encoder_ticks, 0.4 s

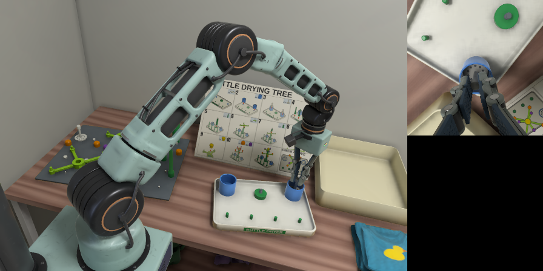R joints 32 45 -13 80 10 56 -19, 469 -385 97, -1 -1 -100, 48 88 -1, 12. Torso joints 340. Base. Camera -325 -262 747, 80 19 -57, 27 -96 5
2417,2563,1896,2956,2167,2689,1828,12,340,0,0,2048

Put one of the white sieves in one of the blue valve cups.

2416,2566,1896,2957,2168,2685,1829,0,340,0,0,2048
